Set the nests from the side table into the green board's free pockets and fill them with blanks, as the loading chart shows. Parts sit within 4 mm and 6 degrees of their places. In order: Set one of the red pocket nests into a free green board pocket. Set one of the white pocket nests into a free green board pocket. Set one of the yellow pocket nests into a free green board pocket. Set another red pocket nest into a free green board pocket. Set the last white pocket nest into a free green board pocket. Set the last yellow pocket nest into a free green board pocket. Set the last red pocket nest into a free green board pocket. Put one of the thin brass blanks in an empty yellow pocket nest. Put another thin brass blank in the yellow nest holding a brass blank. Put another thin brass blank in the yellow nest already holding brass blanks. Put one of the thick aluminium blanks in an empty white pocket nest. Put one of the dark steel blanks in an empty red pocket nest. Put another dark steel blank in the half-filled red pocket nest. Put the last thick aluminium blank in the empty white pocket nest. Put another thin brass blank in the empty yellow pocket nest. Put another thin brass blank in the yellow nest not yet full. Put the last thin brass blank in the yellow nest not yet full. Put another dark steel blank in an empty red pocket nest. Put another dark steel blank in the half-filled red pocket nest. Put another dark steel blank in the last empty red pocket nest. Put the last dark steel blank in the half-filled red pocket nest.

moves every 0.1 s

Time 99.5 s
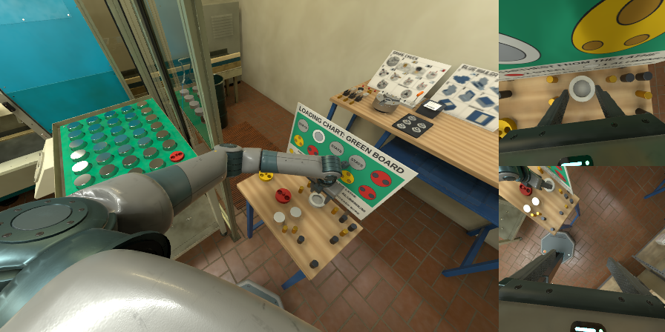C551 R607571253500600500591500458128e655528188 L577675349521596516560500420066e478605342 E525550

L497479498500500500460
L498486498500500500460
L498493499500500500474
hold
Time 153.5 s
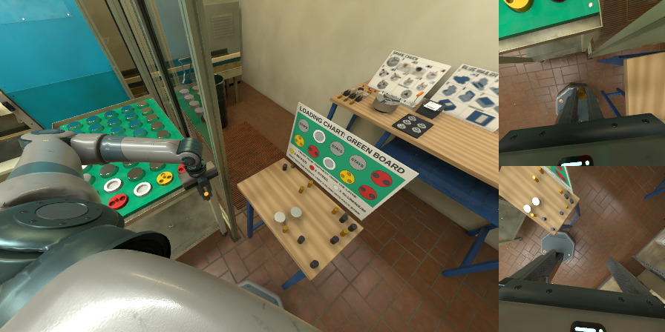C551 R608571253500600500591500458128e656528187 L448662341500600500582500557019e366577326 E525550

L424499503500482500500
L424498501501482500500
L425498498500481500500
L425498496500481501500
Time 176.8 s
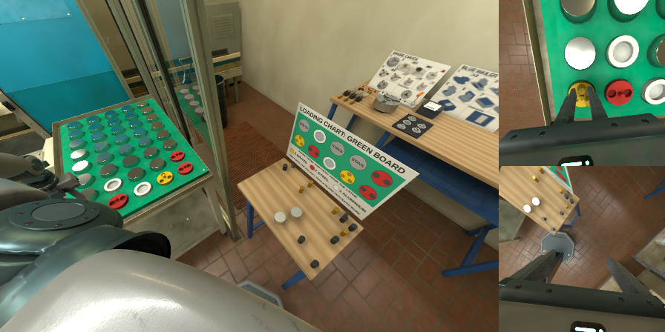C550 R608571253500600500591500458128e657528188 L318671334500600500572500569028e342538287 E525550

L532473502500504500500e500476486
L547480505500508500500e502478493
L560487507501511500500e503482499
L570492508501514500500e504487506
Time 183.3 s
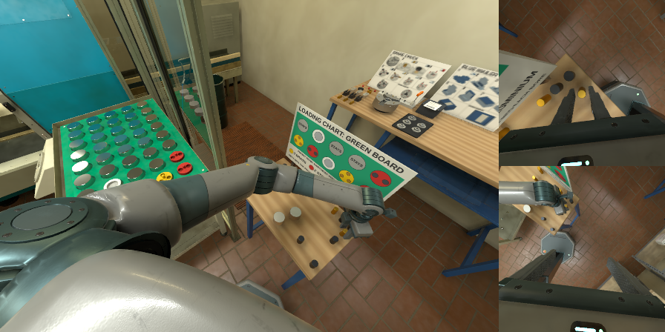C550 R607571253500600500591500458128e655528188 L595684310514599500499500400034e503605327 E525550

hold
hold
hold
L498499499500500500466
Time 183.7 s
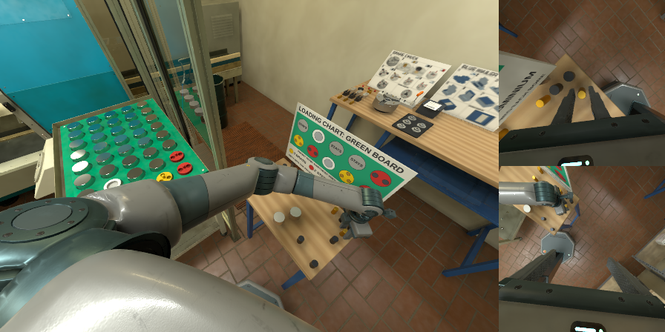C550 R607571253500600500591500458128e655528188 L596684310514599500499500400033e503605327 E525550

hold
hold
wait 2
L499495500
L498489500
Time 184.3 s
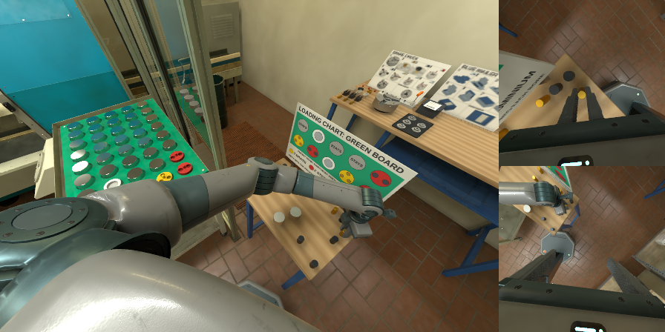C550 R607571253500600500591500458128e655528188 L595684310514599500499500400019e503605327 E525550

L498480500
L497472499
L497467499
L497466499e502483510
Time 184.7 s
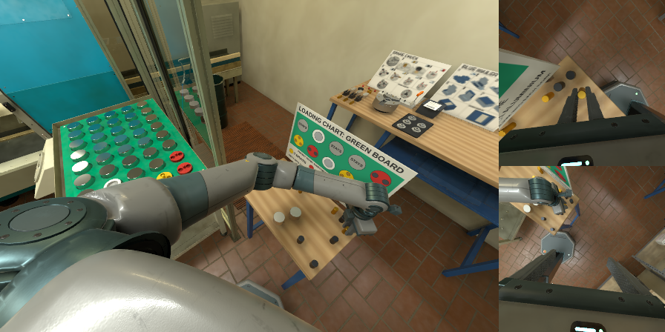C550 R607571253500600500591500458128e655528188 L595676310514599500499500400019e503602329 E525550

L497471500e503484509
L498478500
L498486500
hold
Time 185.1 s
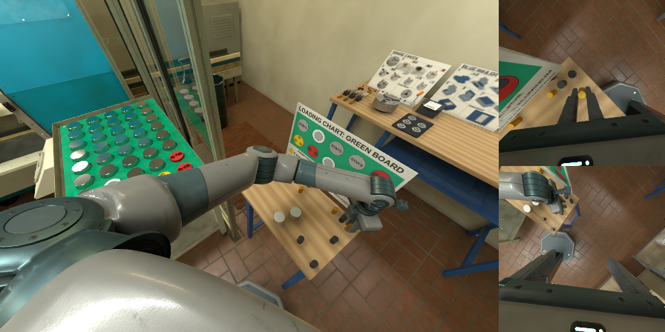C550 R607571253500600500591500458128e655528188 L595669310514599500499500400019e503598332 E525550

hold
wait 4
L497499500
hold
hold
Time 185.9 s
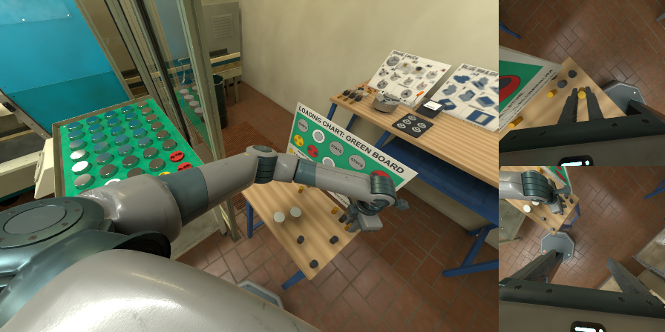C550 R607571253500600500591500458128e655528188 L594669310514599500499500400019e503598332 E525550

hold
L498498499
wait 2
L498494500
L495489500
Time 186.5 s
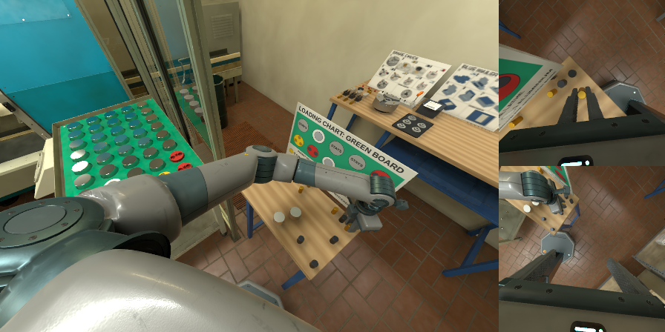C550 R607571253500600500591500458128e655528188 L594668310514599500499500400019e503598332 E525550

L487482503
L476479505500499500500
L460480510500497500500
L447485514500495500500
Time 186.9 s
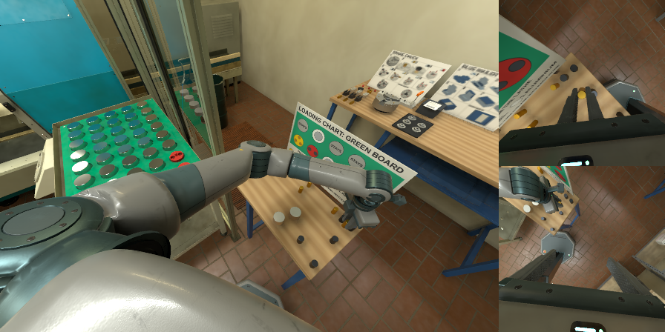C550 R607571253500600500591500458128e655528188 L588663312514599500500500400019e497597337 E525550

L436491517500493500500
L430495518499493500500
L427498519499492501500e435504525
L426499519499492501500e433502523
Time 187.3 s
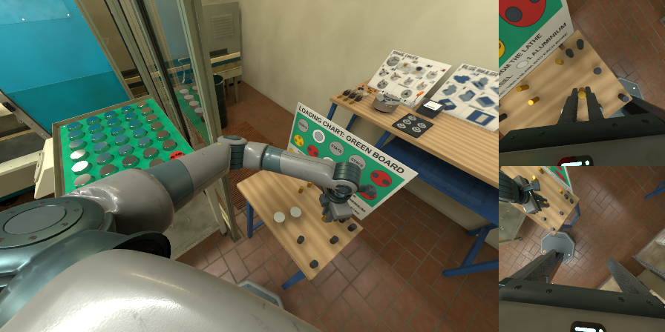C551 R607571253500600500591500458128e655528188 L571661317515599501506500400019e478599346 E525550

L426499519500491501500
L426500519500491501500
L426500519500491501500
L425500519500491501500
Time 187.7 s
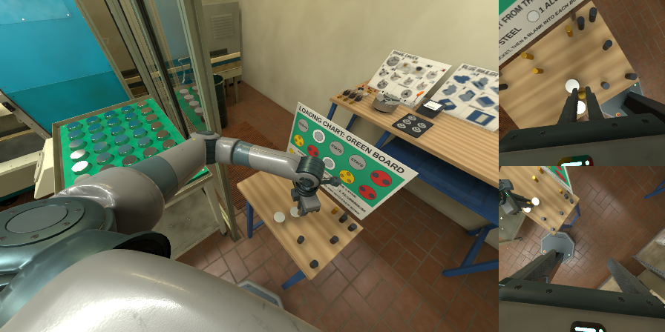C551 R607571253500600500591501458128e655528187 L545661324514599503517500401019e456599352 E525550

L425500519500490500500
L426499519500490500500
L426500518499490500500e425489497
L426499518500490501500
